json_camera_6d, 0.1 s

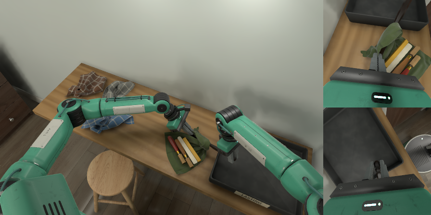R 281 197 871, 25 78 58, -74 54 -40, 18. L 133 112 1021, 64 63 44, -43 77 -47, 2. Base. Camera 927, 0 -60 -80
{"right": {"position": [0.281, 0.197, 0.871], "rotation": [0.623, 0.330, -0.709, -0.742, 0.535, -0.403], "gripper": 0.018}, "left": {"position": [0.133, 0.112, 1.021], "rotation": [0.638, -0.109, -0.762, -0.432, 0.769, -0.472], "gripper": 0.002}, "base": [0.000, 0.000, 0.000]}

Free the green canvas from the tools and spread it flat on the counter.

{"right": {"position": [0.287, 0.201, 0.866], "rotation": [0.612, 0.318, -0.724, -0.748, 0.532, -0.398], "gripper": 0.008}, "left": {"position": [0.127, 0.108, 1.027], "rotation": [0.649, -0.108, -0.753, -0.422, 0.773, -0.474], "gripper": 0.000}, "base": [0.000, 0.000, 0.000]}
